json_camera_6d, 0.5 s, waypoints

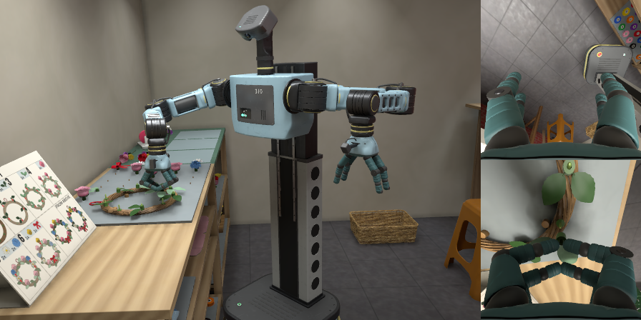R -276 112 1373, 2 99 15, 98 0 -19, 3, tips 19 -9 109, 19 10 109, -19 6 108, -19 -6 107. L 335 62 1119, 5 97 25, -68 -15 72, 112, tips 19 66 131, 19 -66 131, -19 -66 131, -19 66 131. Base. Camera 513, -5 -97 -25
{"right": {"position": [-0.276, 0.112, 1.373], "rotation": [0.184, -0.150, 0.971, 0.983, 0.004, -0.186], "gripper": 0.003, "thumb": [0.019, -0.009, 0.109], "index": [0.019, 0.010, 0.109], "middle": [-0.019, 0.006, 0.108], "ring": [-0.019, -0.006, 0.107]}, "left": {"position": [0.335, 0.062, 1.119], "rotation": [-0.735, 0.205, -0.646, -0.676, -0.153, 0.720], "gripper": 0.112, "thumb": [0.019, 0.066, 0.131], "index": [0.019, -0.066, 0.131], "middle": [-0.019, -0.066, 0.131], "ring": [-0.019, 0.066, 0.131]}, "base": [0.000, 0.000, 0.000]}

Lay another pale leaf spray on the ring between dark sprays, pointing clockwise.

{"right": {"position": [-0.277, 0.129, 1.381], "rotation": [0.241, -0.153, 0.958, 0.970, 0.019, -0.241], "gripper": 0.000, "thumb": [0.019, -0.004, 0.106], "index": [0.019, 0.003, 0.104], "middle": [-0.019, 0.001, 0.105], "ring": [-0.019, -0.001, 0.104]}, "left": {"position": [0.335, 0.062, 1.119], "rotation": [-0.735, 0.205, -0.646, -0.676, -0.152, 0.721], "gripper": 0.112, "thumb": [0.019, 0.066, 0.131], "index": [0.019, -0.066, 0.131], "middle": [-0.019, -0.066, 0.131], "ring": [-0.019, 0.066, 0.131]}, "base": [0.000, 0.000, 0.000]}
